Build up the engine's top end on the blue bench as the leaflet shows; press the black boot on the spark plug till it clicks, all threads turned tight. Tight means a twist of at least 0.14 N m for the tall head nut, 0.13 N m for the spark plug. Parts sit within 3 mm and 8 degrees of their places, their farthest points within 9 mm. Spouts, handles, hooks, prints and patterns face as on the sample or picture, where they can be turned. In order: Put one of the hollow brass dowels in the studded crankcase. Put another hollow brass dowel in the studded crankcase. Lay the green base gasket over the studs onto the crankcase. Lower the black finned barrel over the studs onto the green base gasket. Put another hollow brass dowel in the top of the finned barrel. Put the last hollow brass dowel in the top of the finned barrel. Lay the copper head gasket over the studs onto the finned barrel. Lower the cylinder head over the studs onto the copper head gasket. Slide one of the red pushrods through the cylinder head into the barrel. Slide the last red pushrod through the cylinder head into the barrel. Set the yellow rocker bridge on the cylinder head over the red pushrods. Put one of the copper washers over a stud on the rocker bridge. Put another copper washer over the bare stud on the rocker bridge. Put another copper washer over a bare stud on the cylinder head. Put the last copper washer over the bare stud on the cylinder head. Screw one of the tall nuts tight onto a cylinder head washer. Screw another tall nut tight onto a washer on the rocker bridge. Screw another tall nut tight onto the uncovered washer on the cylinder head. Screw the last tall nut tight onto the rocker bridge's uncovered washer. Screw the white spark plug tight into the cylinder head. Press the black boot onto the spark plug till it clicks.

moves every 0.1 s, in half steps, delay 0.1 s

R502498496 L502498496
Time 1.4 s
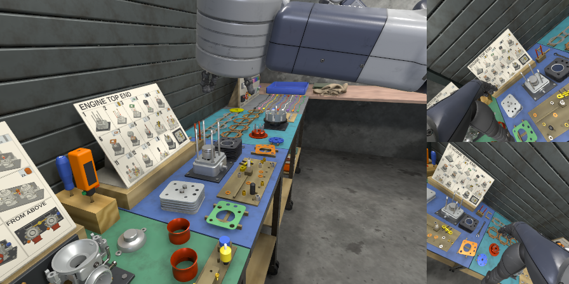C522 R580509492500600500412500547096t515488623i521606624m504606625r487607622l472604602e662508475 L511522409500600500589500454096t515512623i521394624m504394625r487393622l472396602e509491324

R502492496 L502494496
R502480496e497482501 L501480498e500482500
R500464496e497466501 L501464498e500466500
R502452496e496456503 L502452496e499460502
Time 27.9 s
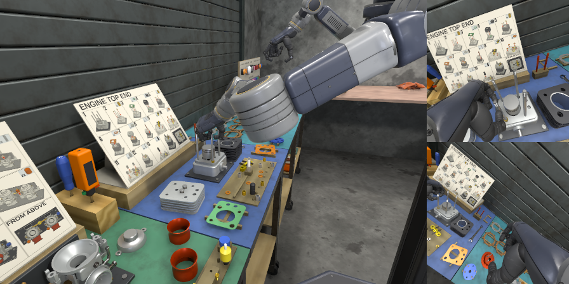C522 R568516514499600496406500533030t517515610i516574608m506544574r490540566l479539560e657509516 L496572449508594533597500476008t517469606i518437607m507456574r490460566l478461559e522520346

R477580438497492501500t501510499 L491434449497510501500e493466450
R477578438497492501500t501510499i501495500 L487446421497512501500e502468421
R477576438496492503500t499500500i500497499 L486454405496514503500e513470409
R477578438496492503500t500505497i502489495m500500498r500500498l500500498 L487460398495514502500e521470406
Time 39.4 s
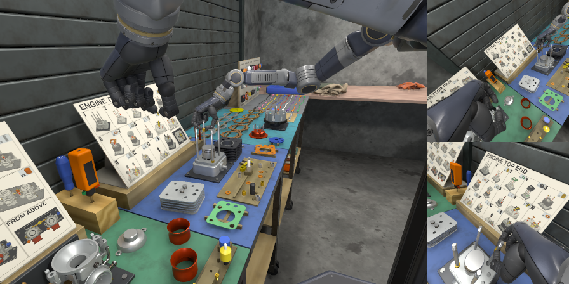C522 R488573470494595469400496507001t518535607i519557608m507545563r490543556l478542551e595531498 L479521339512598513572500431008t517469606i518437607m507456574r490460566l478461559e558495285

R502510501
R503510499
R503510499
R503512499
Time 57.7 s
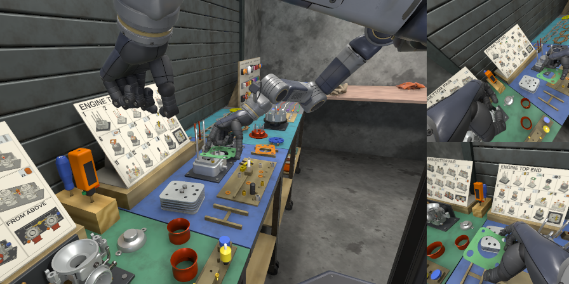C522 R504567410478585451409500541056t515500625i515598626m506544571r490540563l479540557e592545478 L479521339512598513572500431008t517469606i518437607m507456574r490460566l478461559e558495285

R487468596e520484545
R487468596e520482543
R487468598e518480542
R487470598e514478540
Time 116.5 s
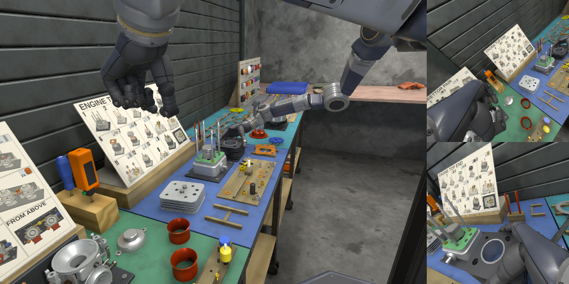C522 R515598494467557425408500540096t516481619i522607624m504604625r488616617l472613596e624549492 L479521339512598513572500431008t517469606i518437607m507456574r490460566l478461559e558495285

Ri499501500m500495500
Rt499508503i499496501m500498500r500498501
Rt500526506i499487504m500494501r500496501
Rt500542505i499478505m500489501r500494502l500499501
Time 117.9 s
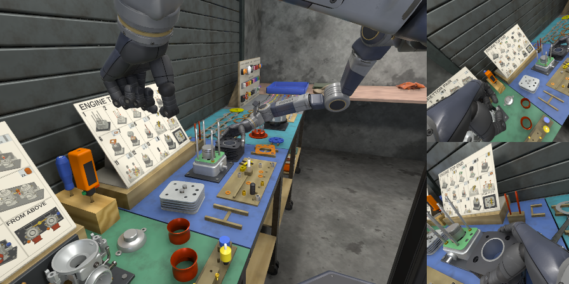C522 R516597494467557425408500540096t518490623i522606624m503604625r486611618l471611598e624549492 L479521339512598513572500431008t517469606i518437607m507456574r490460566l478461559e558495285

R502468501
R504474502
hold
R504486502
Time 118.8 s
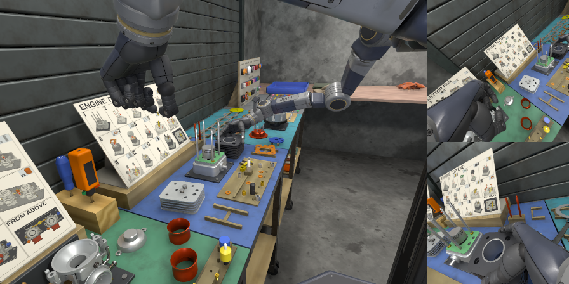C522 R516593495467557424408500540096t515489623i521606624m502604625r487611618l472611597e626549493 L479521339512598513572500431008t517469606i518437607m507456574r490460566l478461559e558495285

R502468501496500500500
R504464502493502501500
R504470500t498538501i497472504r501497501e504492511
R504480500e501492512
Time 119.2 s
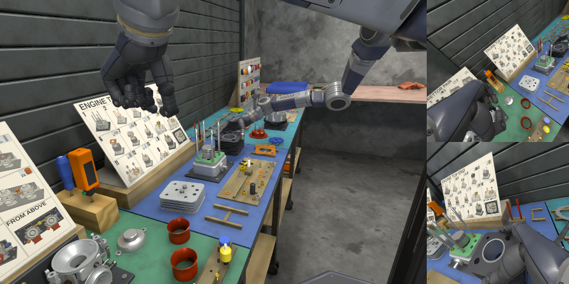C522 R515589495467554423409501540096t515489623i521606624m502604625r487612618l472611597e627548494 L479521339512598513572500431008t517469606i518437607m507456574r490460566l478461559e558495285

R504488502
hold
hold
R503478499t499537501m504476499r501498501l501496503
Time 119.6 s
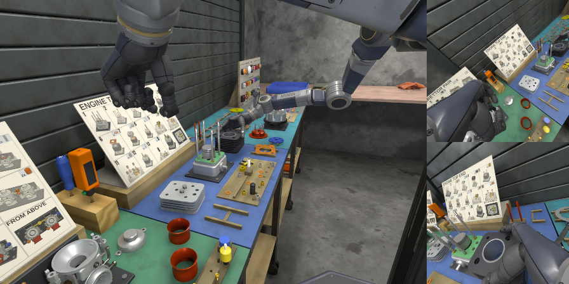C522 R515587495467554423409501540096t515489623i521605624m502604625r487611618l472611597e628547495 L479521339512598513572500431008t517469606i518437607m507456574r490460566l478461559e558495285

R502458496
R500438496500500500500
R499428493t499536501l502497502
R499420493e505476527
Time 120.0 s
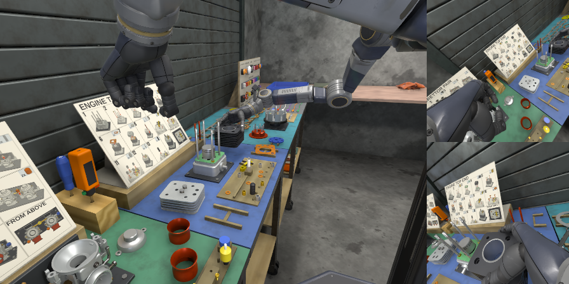C522 R515578494467554423409502541096t515489623i521605624m503604625r487611618l471612597e629546496 L479521339512598513572500431008t517469606i518437607m507456574r490460566l478461559e558495285

R499416493e505472531
R499414493t499535501r501497501l501496503e501472531
R497414492e497472530
R497414492497500501500e495468529
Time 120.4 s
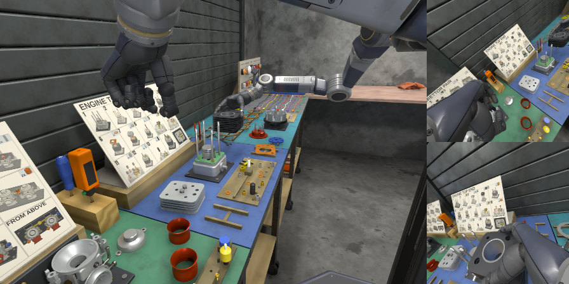C522 R514561492467554423409502541096t515489623i521605624m503604625r487611618l471612597e631541502 L479521339512598513572500431008t517469606i518437607m507456574r490460566l478461559e558495285

R498416490e492466530
R494420484e489466528
R487426476e481468526
R476440462e473472520
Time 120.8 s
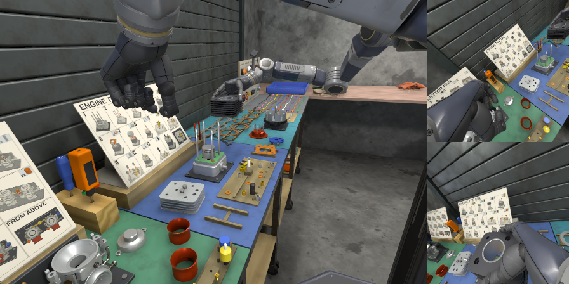C522 R512544489467553422409502541096t515489623i521605624m503604625r487611618l471612597e630534508 L479521339512598513572500431008t517469606i518437607m507456574r490460566l478461559e558495285

R470458448e464478514
R466476442e462484506
R464492441e457488502
R462496440e454490498
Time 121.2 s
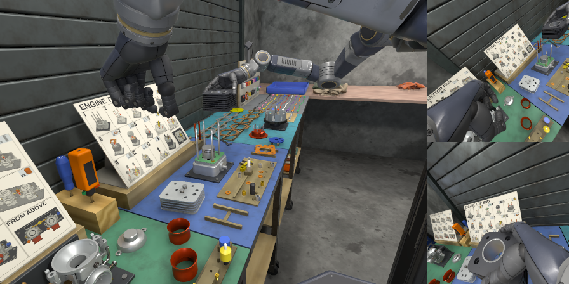C522 R504538477467553422409502540096t515489623i521605624m503604625r487611618l471612597e623530511 L479521339512598513572500431008t517469606i518437607m507456574r490460566l478461559e558495285

R464498441e453492495
R468500447i497472505m504476500l503495503e456492495
R475504455e461494493
R483508470e473500492
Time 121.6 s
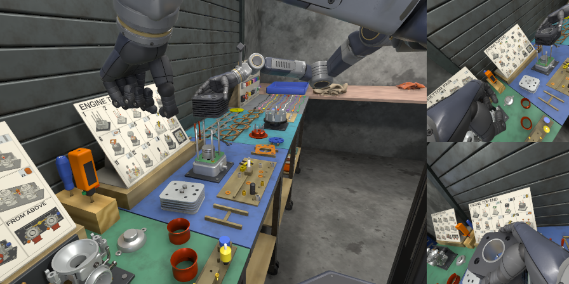C522 R496539464467553422408502540096t515489623i521606624m503604626r487611618l471611597e614528510 L479521339512598513572500431008t517469606i518437607m507456574r490460566l478461559e558495285

R493516483i498472504r500498501l502494504e485506490
R499516493t500533501i499497500m504472499r500496502l503492505e493508492
R503514499i499504499m504471498r500495502e496506494
R505506503e496502498
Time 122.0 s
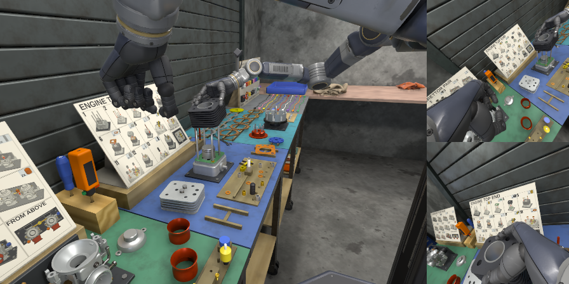C522 R493544460467553422409502540087t516492624i520584629m502605626r487611618l470611597e610530508 L479521339512598513572500431008t517469606i518437607m507456574r490460566l478461559e558495285

Re497498501
Rt497534501i498502500r501496502l503492505
hold
hold
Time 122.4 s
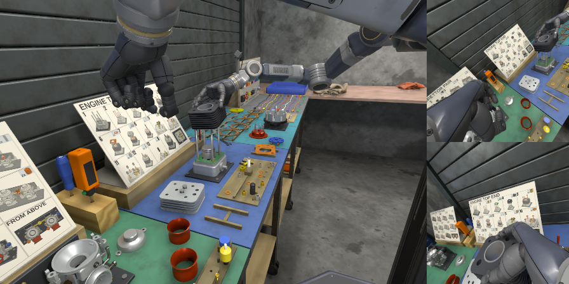C522 R493545460467553422409502540089t517492624i520586629m502605626r487610618l470610598e611530507 L479521339512598513572500431008t517469606i518437607m507456574r490460566l478461559e558495285

hold
Rm504471499r501495502l504492505
R505494503
Rt496534501r501494502
R505494503
hold
Rt495534500r501496502
Ri500501500m504477500
Ri501518496
Ri500519496
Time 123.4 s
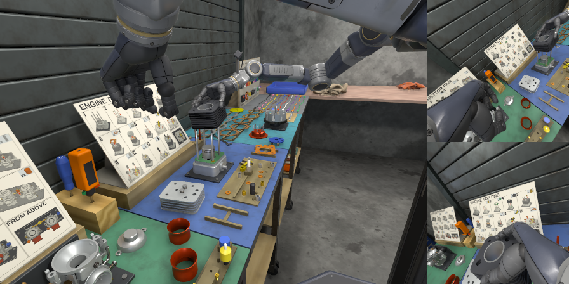C522 R493545461467553422409502540089t517492624i520586629m502604626r487609619l470610598e611530507 L479521339512598513572500431008t517469606i518437607m507456574r490460566l478461559e558495285

Ri500518495
Ri500510497l505491505
Rt494533500i500501500m502480500
Rt495534500i500499500
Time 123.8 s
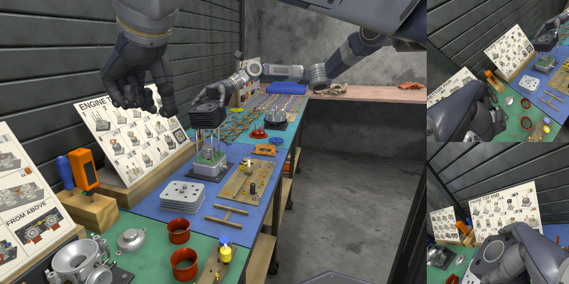C522 R493545461467553422409502540096t516492623i521603625m504604626r487609619l471610598e611531507 L479521339512598513572500431008t517469606i518437607m507456574r490460566l478461559e558495285

hold
hold
hold
R504494502
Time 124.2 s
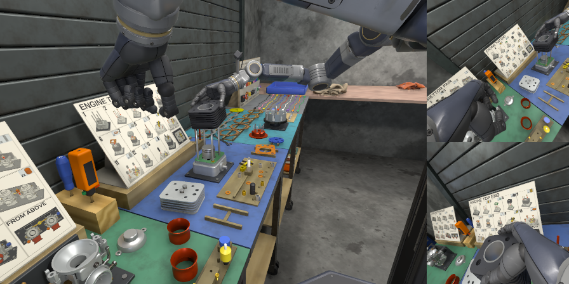C522 R493545460467553422409502540096t516492624i521602625m503605626r487609619l471610598e611531507 L479521339512598513572500431008t517469606i518437607m507456574r490460566l478461559e558495285

R501494503
R500494500
R500494500
R502496501499500502500
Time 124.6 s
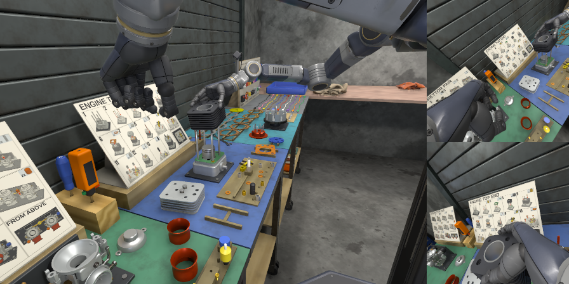C522 R493545460467553422409502540096t517492624i521602625m503605626r487609619l471610598e610531507 L479521339512598513572500431008t517469606i518437607m507456574r490460566l478461559e558495285

R504496502498500504500
R505496503497500505500
R508496506497502505500
R511496505497502507500
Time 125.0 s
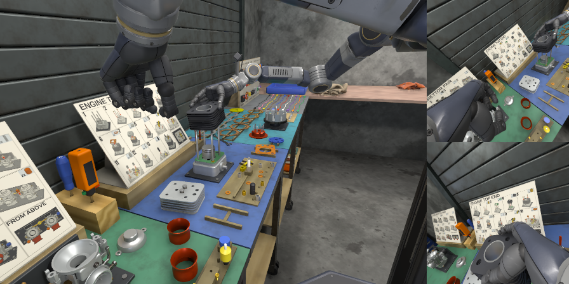C522 R492546461465551421409500541096t517492624i521602625m503605626r487609619l471610598e611532506 L479521339512598513572500431008t517469606i518437607m507456574r490460566l478461559e558495285

R510496503494502508500
R509494504494502508500
R509494504497500507500
R510496503497500507500
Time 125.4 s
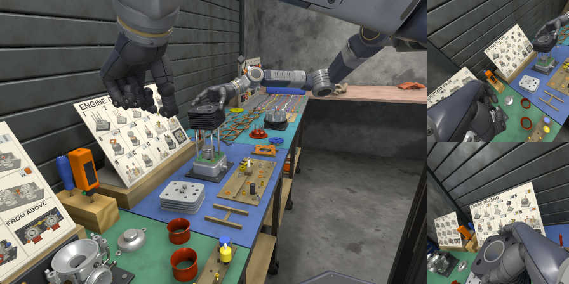C522 R493546461461545420409497542096t517492624i521602625m503605626r487609619l471610598e614536504 L479521339512598513572500431008t517469606i518437607m507456574r490460566l478461559e558495285

R507496503497502507500
R507494503497502505500
R508494502497500505500
hold
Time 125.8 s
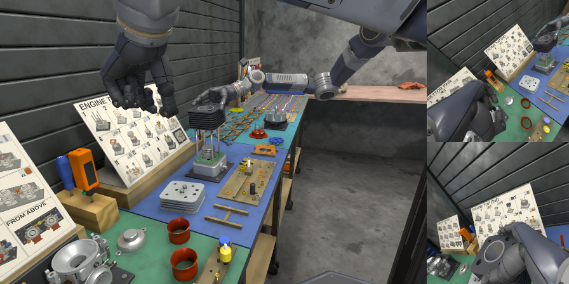C522 R494547462459542419410494543096t517492624i521602625m502605626r487609619l471610598e616539501 L479521339512598513572500431008t517469606i518437607m507456574r490460566l478461559e558495285

hold
hold
R505494503497500501500
R505494503496498503500
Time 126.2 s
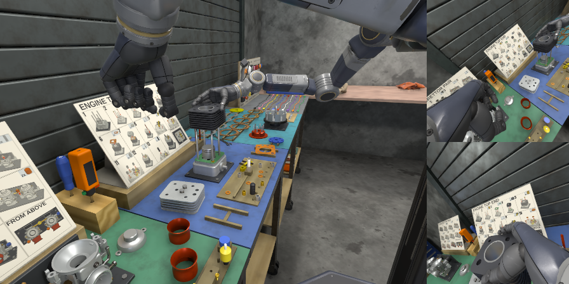C522 R494547462458541419410493543096t517492624i521602625m502605626r487609619l471610598e617540500 L479521339512598513572500431008t517469606i518437607m507456574r490460566l478461559e558495285

R505496503496496503500
R505500503
R505502503500500500500
R504502502
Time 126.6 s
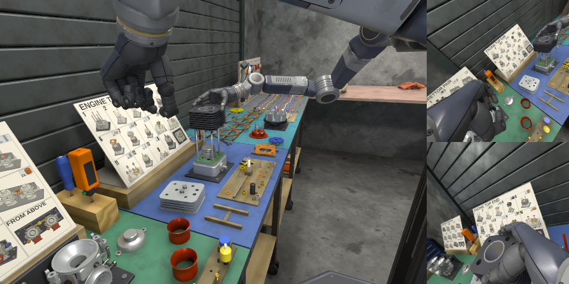C522 R494548462460539417409493541096t517492624i521602625m502605626r487609619l471610598e617542499 L479521339512598513572500431008t517469606i518437607m507456574r490460566l478461559e558495285

R504502500
R506504501
R505504503
R504502502e497498501
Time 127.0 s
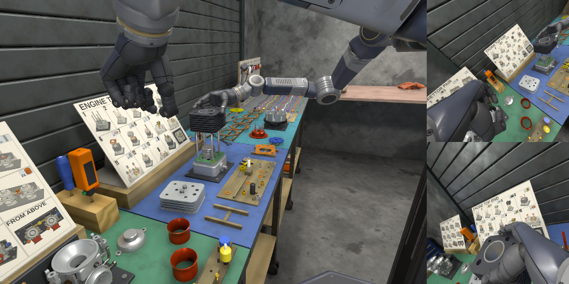C522 R494550462459539417409493541096t517492624i521602625m502605626r487609619l471610598e617543498 L479521339512598513572500431008t517469606i518437607m507456574r490460566l478461559e558495285

R504498500e496496503
Re497498501
R505494503
hold
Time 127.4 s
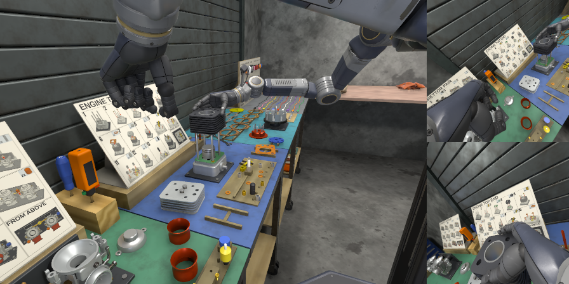C522 R494551462459539417409493541096t517492624i521602625m502605626r487609619l471610598e617543498 L479521339512598513572500431008t517469606i518437607m507456574r490460566l478461559e558495285

hold
R504502502
R504512502
R506518501
R506518501
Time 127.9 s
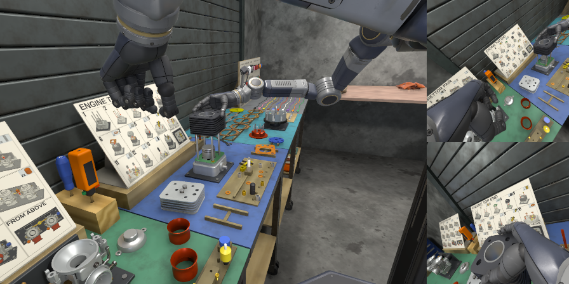C522 R494553462459539417409493541096t517492624i521602625m502605626r487609619l471610598e617544496 L479521339512598513572500431008t517469606i518437607m507456574r490460566l478461559e558495285

R504518500
R504518500
R504516502e496504494
R505516503e496504494
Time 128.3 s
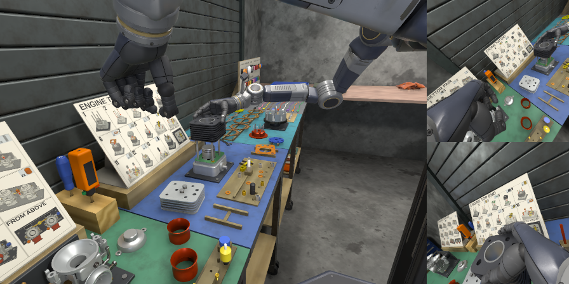C522 R494559462459539417409493541096t517492624i521602625m502605626r487609619l471610598e617547493 L479521339512598513572500431008t517469606i518437607m507456574r490460566l478461559e558495285

R505518503e497506492
R504518502e495506491
R504518500e495506491
R506516501e495506491
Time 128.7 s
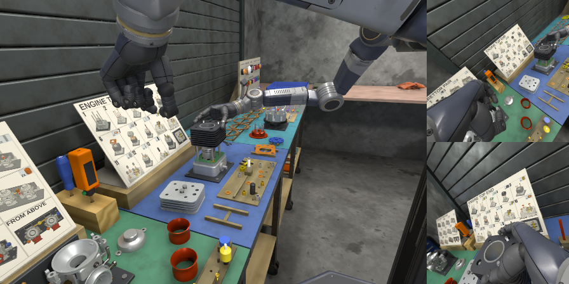C522 R494564462459539417409493541096t517492624i521602625m502605626r487609619l471610598e617548491 L479521339512598513572500431008t517469606i518437607m507456574r490460566l478461559e558495285

R505518503e495504491
R504516502e494504490
R504518500e494504490
R504518502e495504493
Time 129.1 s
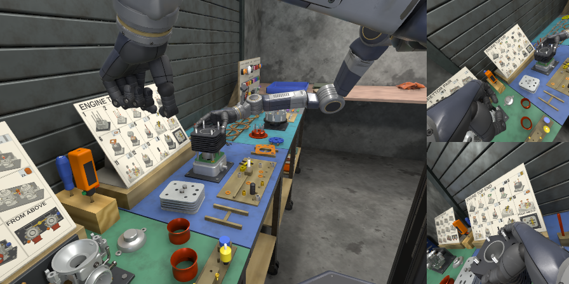C522 R494569462459539417409493541096t517492624i521602625m502605626r487609619l471610598e617550488 L479521339512598513572500431008t517469606i518437607m507456574r490460566l478461559e558495285

R504518502e495504493
R505516503e495504493
R505514503e495502493
R504510502e494502495
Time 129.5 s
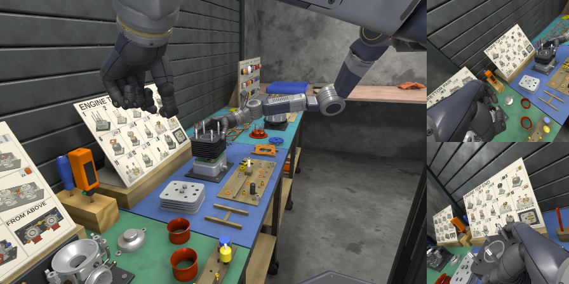C522 R494575462459539417409493541096t517492624i521602625m502605626r487609619l471610598e617551486 L479521339512598513572500431008t517469606i518437607m507456574r490460566l478461559e558495285

R504504502e495500497
Re496498503
hold
hold
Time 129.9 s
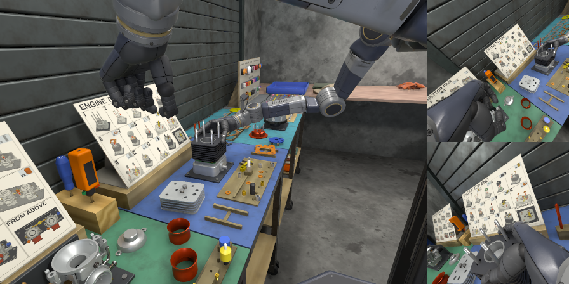C522 R494578462459539417409493541096t517492624i521602625m502605626r487609619l471610598e616552485 L479521339512598513572500431008t517469606i518437607m507456574r490460566l478461559e558495285

hold
hold
R504492502
R504490502
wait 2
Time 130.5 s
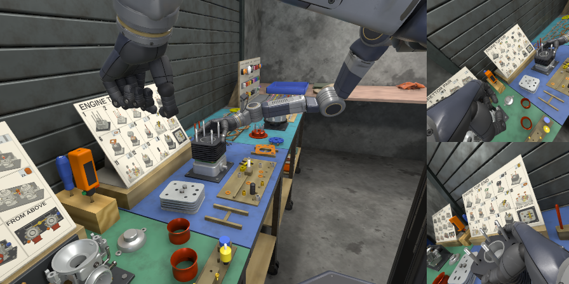C522 R494577462459539417409493541096t517492624i521602625m502605626r487609619l471610598e616552485 L479521339512598513572500431008t517469606i518437607m507456574r490460566l478461559e558495285

hold
R504496502
R504500502
R504502502
R505502503
